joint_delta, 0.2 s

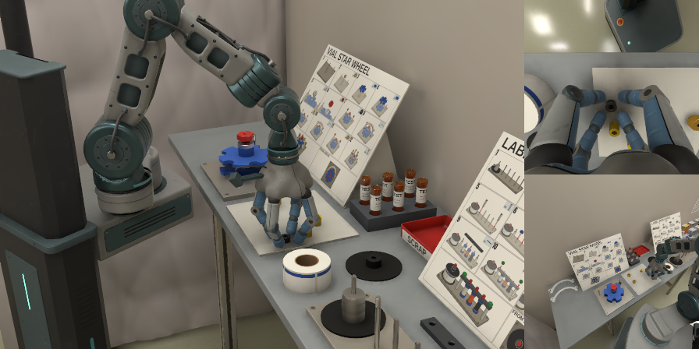R joints 129 -80 13 125 0 42 -65, 159 -364 24, 0 0 -100, 96 28 0, 36, tips 0 -27 158, 28 0 158, 0 27 158, -27 0 158. Torso joints 575. Base. Camera -757 -1177 687, 66 63 -40, 68 -73 -4

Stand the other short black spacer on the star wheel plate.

R500500502500500497500490t500505499i494500498m500494499r506500498
